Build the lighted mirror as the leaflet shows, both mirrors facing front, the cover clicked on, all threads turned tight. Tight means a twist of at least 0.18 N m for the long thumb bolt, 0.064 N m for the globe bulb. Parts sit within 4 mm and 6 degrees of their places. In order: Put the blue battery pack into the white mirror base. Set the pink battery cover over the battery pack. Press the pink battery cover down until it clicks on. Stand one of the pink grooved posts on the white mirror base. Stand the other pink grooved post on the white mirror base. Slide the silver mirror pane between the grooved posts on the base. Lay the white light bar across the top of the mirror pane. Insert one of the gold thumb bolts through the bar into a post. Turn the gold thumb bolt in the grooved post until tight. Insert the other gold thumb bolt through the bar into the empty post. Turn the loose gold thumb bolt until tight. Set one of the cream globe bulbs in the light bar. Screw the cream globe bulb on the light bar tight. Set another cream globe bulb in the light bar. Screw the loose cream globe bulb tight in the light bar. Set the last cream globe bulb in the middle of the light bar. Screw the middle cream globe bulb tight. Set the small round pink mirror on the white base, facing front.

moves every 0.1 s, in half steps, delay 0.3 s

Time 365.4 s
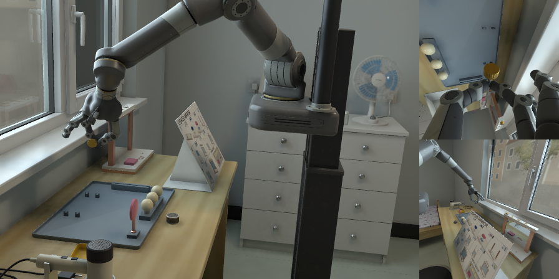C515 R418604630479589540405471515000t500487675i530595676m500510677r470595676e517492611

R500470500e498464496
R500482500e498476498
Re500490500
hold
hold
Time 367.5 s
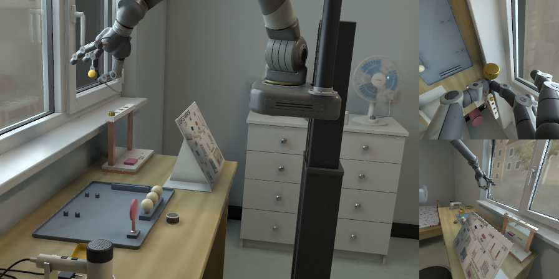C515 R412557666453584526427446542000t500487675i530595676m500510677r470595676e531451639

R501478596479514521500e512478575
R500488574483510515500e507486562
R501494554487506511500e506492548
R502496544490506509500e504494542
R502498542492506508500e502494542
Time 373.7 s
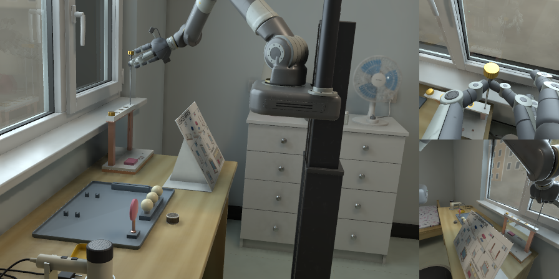C515 R419563799412547497494495600000t500487675i530595676m500510677r470595676e513473728

R500510500
R500510500
R500510500
R502510500
R502508500
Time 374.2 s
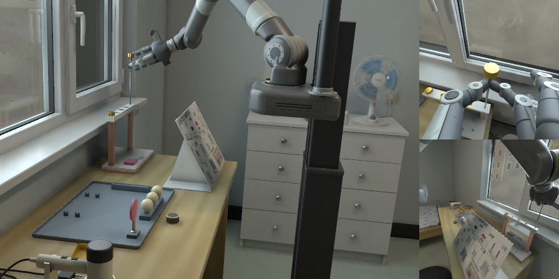C515 R419565799412547497494495600000t500487675i530595676m500510677r470595676e512474729

R500504500
hold
hold
hold
R502512500
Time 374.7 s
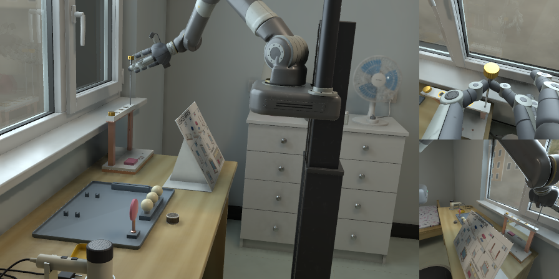C515 R419568799412547497494495600000t500487675i530595676m500510677r470595676e512475730

R502526500
R500538500
R500546500
R500554498
R500562498
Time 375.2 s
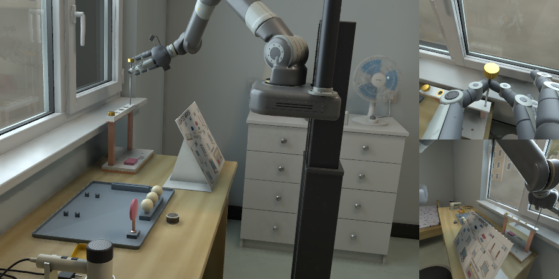C515 R419573799412547497494495600000t500487675i530595676m500510677r470595676e511478731

R500566500
R500568500
R500562500
R502554500
R502546500
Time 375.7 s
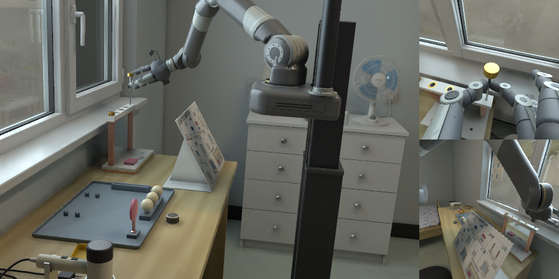C515 R419590799412547496494496600000t500487675i530595676m500510677r470595676e508488737

R500536500
R500528498
R500520498
R500510498
R500502500
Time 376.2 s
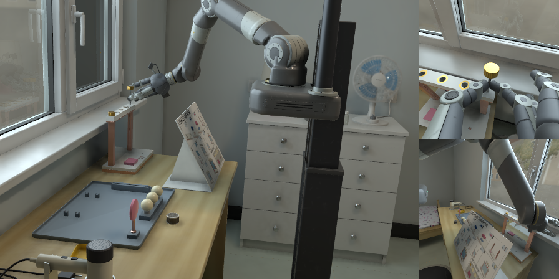C515 R419602799412547496494495600000t500487675i530595676m500510677r470595676e506496741

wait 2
Rt500510496m500485493
Rt500503499m500495498
Rt500499500m500501500
Rt500498500m500502500
Rt500497500m500503500
R498500498t500496500m500503500
Rt500487500i500514493m500512500r500514493
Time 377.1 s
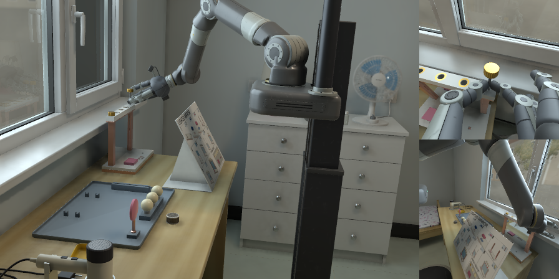C515 R419604799412547497494495600002t500486676i530595676m500512678r470595676e506497741

Rt500483500i500517491m500513500r500517491
R502498500t500483499i500520488m500511500r500517490
Rt500496500i500517488m500504500r500516489
R500498500504496496500t500498500i500513490m500504500r500513490
R498498500513492489500t500501500r500510492e485492481
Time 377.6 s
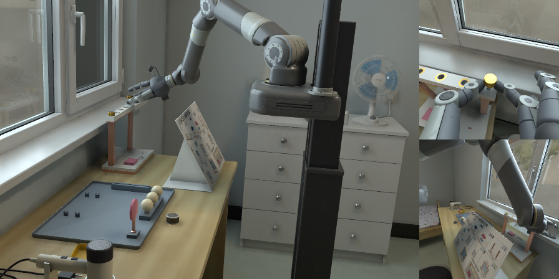C515 R418604799412547497494495600028t500473676i530608669m500524678r470608669e506497741

R496496500521488481500i500504497m500502500
R496494498525484475500i500502498
R496492500530480469500
R496494500532474466500r500501499
R494494500534468464500i500504496
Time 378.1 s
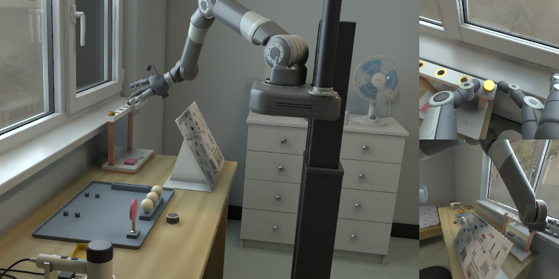C515 R418603799418556496485485598036t500469675i530624657m500528678r470624658e502494736

R494498500532466462500t500500501i500505496
R496500502530464459500
R496502502528462459500i500504496
R494504500524460461500t500498501i500501499
R492502498520458461500
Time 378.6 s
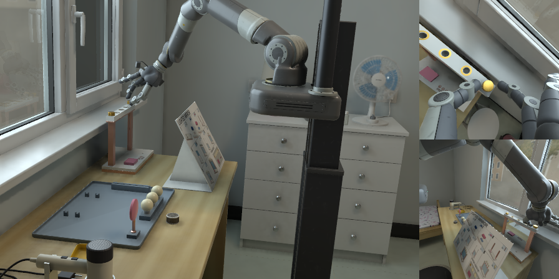C515 R417602798442581497451468582034t500471675i530623659m500528678r470625657e494493725

R492502498518458463500
R492504500514458463500
R494504500510462466500
R496504500507468472500
R498502500503474478500
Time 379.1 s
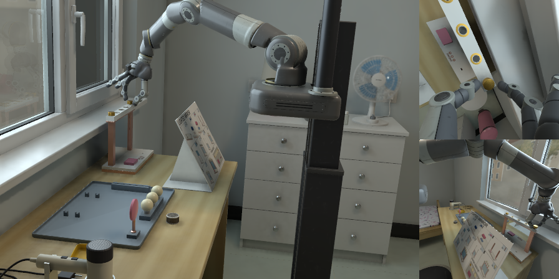C515 R416603799476597498415480548036t500469676i530625657m500528678r470625657e486507723

R498502500501478482500
R498504500501488488500
R498502500500496496500
hold
hold
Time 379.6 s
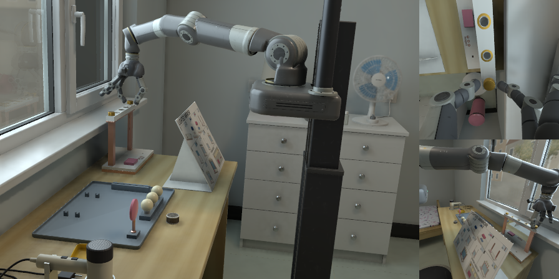C515 R416603799499600500403499523036t500469676i530625657m500528678r470625657e487525730

hold
hold
hold
Rt500502500m500499500
R500500498t500506500m500490500
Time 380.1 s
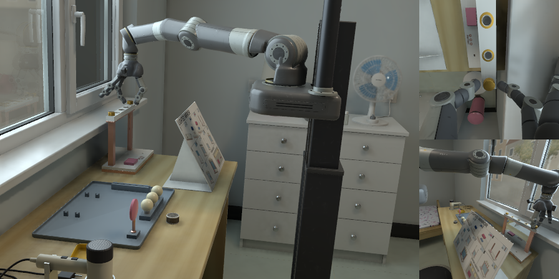C515 R416603799500600500403500522036t500469676i530625657m500528678r470625657e487525731

R500500498500502500500
Rt500506500m500495500
R500500500t500506500m500501500
R500500500500504500500t500502499m500497499
R500500500500522500500t500504498i500497503m500490497r500496504
R498500500500544500500t500507497i500493506m500484495r500493506
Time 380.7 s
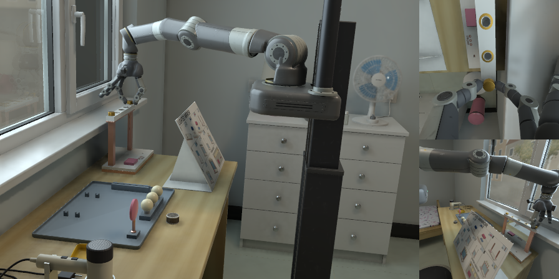C515 R416603798500600500403500523023t500475676i530625657m500522678r470625657e487525730

R500500500500570500500t500509496i500493506m500484494r500493506
R502500500500590500500t500510497i500492506r500492506
R500498500500596500500i500492506r500492506
R500498498500598500500i500492506r500492506
R502498498500598500500t500509497i500492505r500492505
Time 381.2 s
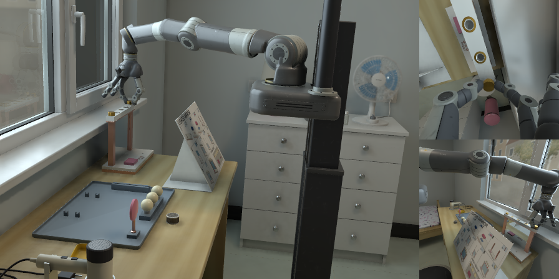C515 R416604799500600500421500561020t500477675i530618663m500520678r470618662e486526730

R502498498500598500500i500492505r500492505
R500498498500598500500t500508497i500493504r500492505
R500498498500598500500i500493504r500492505
R502498498500598500500e494510492
R500498496500598500500i500495502m500484494
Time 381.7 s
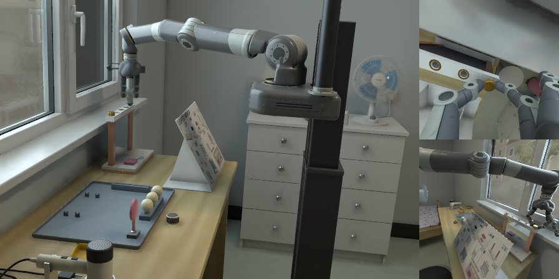C515 R416604799500600500503500600020t500477675i530606671m500521678r470606671e486526729

R500498496500598502500
R500498496500598502500i500496501
R500498496500598500500i500496502
R500498496498598500500
R498498496498598502500
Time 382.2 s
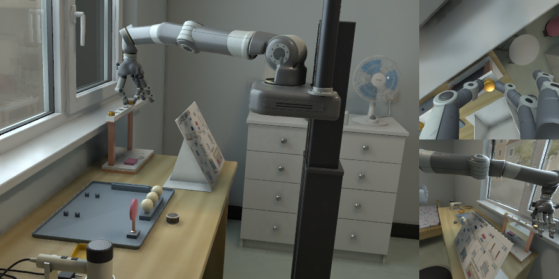C515 R416604799500600501583500556020t500477675i530598675m500521678r470600675e485528728

R498498496500598500500
R498498494500598500500
R498498496500598500500
R496498496500598500500
R496498496500594502500
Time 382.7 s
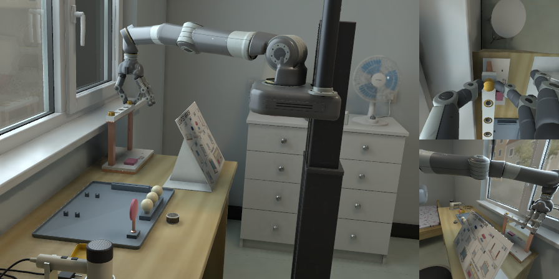C515 R416604799500600500594500465020t500477675i530595676m500520678r470599675e485529728

R496498496500576502500
R496498496500554500500
R496498498500528500500
R496498498500508500500
hold
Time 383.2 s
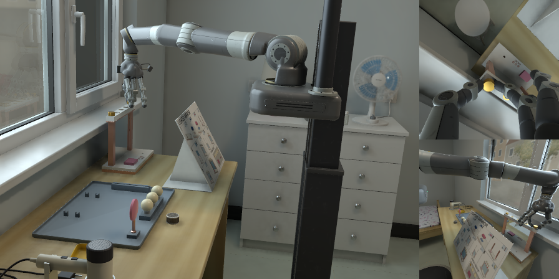C515 R416604799500600500537500407020t500477676i530595676m500520678r470599675e485530728

hold
R500500500500500500500
hold
hold
hold
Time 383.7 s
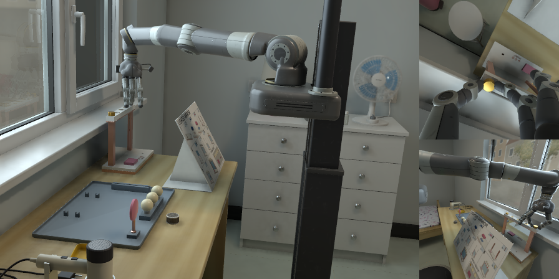C515 R416604799501600500529500404020t500477675i530595676m500520678r470599675e485530728

R496498498500498500500t500508498m500487496
Rt500503499m500494498
R496498496500498502500t500499500m500501500
R496498496500494502500t500498500m500502500
R496498498500474500500t500497500m500503500
R498500500500454500500t500496500m500504500
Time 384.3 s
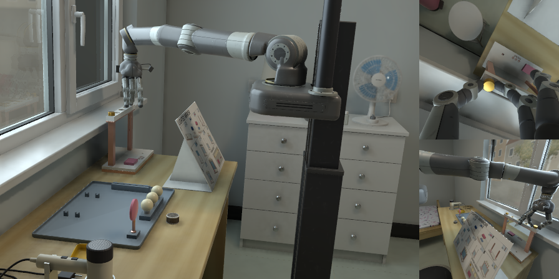C515 R416604799501600500529500404021t500476676i530595676m500521678r470599675e485530728

R502500502500430500500t500495500i500512493m500506500r500510494
R500498498500412500500t500496500i500519490r500514491
R500498498500406500500i500520488r500515490
R500500500500404500500i500516489r500514490
R500500502500404500500i500506495r500512491
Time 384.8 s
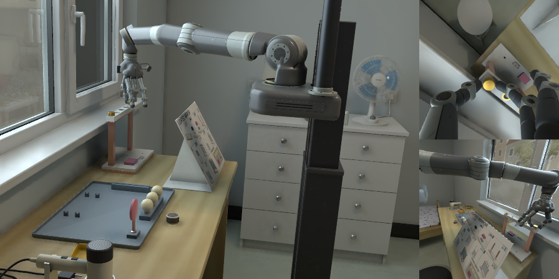C515 R416604799500600500567500426032t500471676i530600674m500526678r470604672e485529728

R500500500500404500500i500506495r500508493
R502500500500404500500i500505495r500505496
R500500500500406500500
R500498500500406500500r500505496
R502500500500404500500i500506495
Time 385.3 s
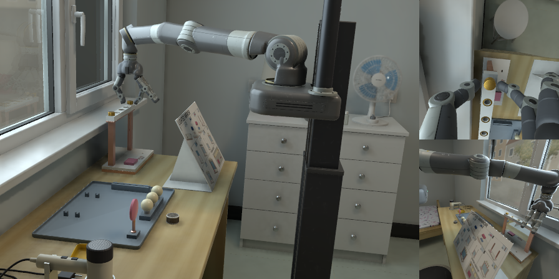C515 R416604798500600500600500509035t500469676i530616665m500528678r470622660e485528729

R500500498500404500500i500506495r500502498
R500500498500404500500
R500498500500404500500i500505496
R500498500500404500500i500505496
R500500500500404500500i500505496e500506506
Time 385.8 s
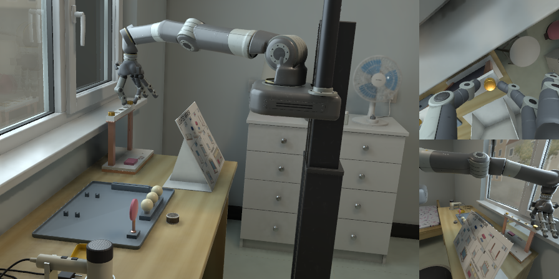C515 R416604798500600500553500585035t500469676i530618663m500528678r470625657e486526729

R500500500500404500500i500504496
R500500500500406500500
R500498500500404500500i500503497
R502500500500404500500i500505496
R502500500500406500500
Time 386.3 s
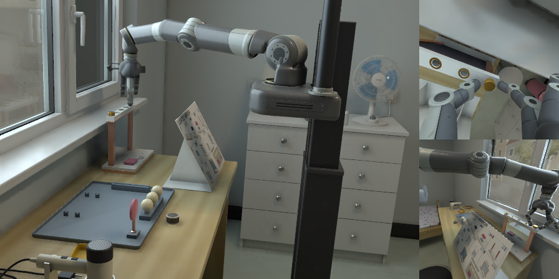C515 R415604798500600500463500593035t500469676i530622659m500528678r470625657e486525730

R500500500500404498500i500502498
R500500500500404498500
R500500500500406500500
R502500498500406500500
R502500498500420500500
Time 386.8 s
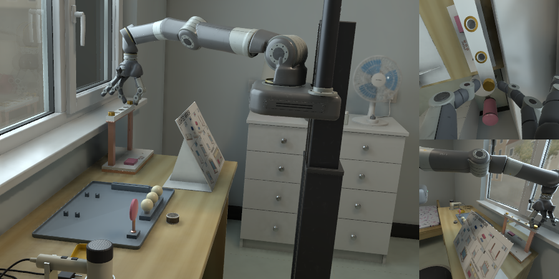C515 R416603799500600500403500526035t500469676i530625657m500528678r470625657e488526732

R500498500500438500500
R500498502500464500500
R500500500
hold
hold
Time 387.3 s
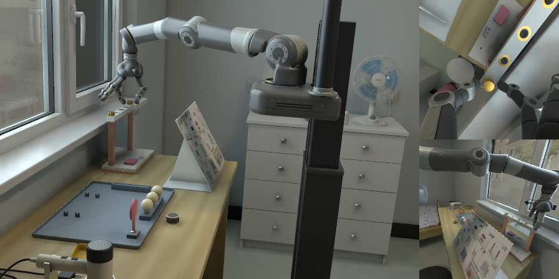C515 R416603799500600500411500454035t500469676i530625657m500528678r470625657e488524732

hold
Rt500507500m500493500
Rt500501500m500498500
R500498498t500505499i500497502m500493498r500497502
R500498498500502500500t500505500i500500499m500495500r500499500
Ri500501499r500501499
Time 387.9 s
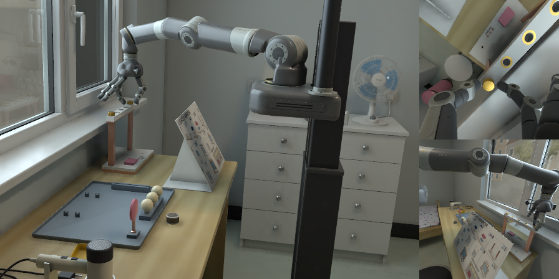C515 R416604798500600500412500453030t500472676i530625657m500525678r470625657e488525732

R502500498500504500500t500499500m500497501
R500500498500522500500t500502499m500498499r500501500
R500502498500544500500t500505498i500496504m500492497r500496504
R502502500500570500500t500510497i500493506m500488495r500493506
R500500502500590500500t500510497i500493506m500488496r500493506
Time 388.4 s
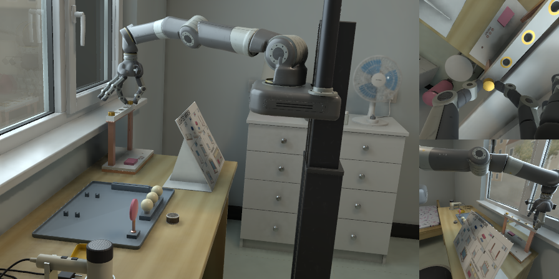C515 R416603798500600500410500457023t500474676i530625656m500521678r470625656e488523731

R500500500500596500500t500510497i500492506m500487495r500492506e492510492
R502498500500598500500i500492506r500492506
R502498500500598500500i500492506r500492506
R502498500500598500500i500492505r500492505
R502498500500600500500t500507498i500492505r500492505
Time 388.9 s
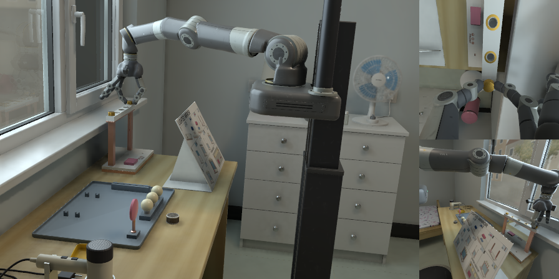C515 R416604798500600500405500531020t500477675i530616664m500520677r470616664e486524729

R502498500500600500500i500492505r500492505
R504498498500598500500i500492505r500492505
R504498498500598500500i500492504
R502498496500598500500
R502498496498600500500
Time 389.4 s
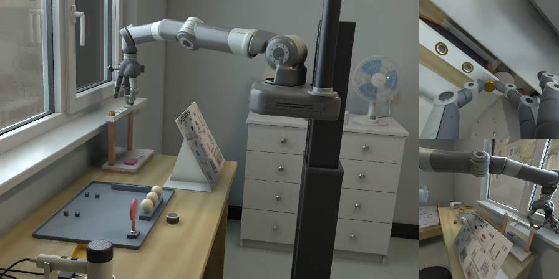C515 R415604798500600500470500596020t500478675i530604672m500521677r470604672e486525729

R502498496498600500500i500497501
R500498494500598500500
R498498494500598500500
R498498492500600502500
R498498492498598502500
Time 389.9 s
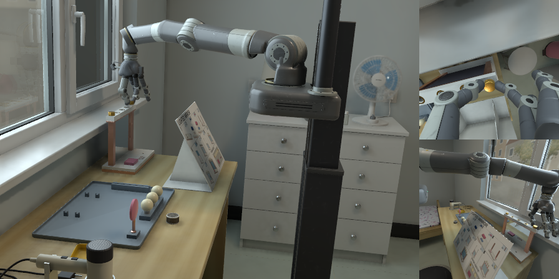C515 R416604799500600500561500579020t500478675i530596676m500521678r470600675e485526728

R498498490498598500500
R496498490498598500500m500484495
R494498490500598502500e491506488
R494498490500598502500e489508485
R492498490500600500500e496508492
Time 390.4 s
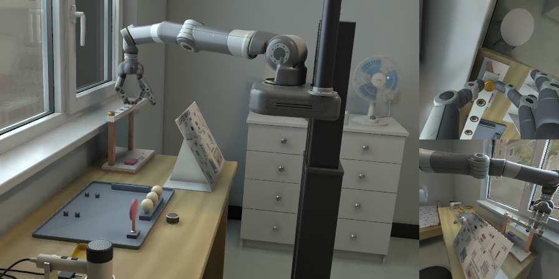C515 R417604799501600500600499496020t500478675i530595676m500521677r470600675e485528728

R492500492500598500500
R494498492500594502500
R494498494498578502500
R494498494498556502500
R496500496500528500500
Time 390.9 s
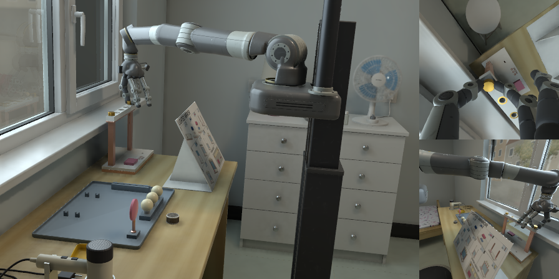C515 R417604799501600501555500417020t500477676i530595676m500520678r470599675e484529726

hold
R496498496
hold
R500500500500500500500
hold
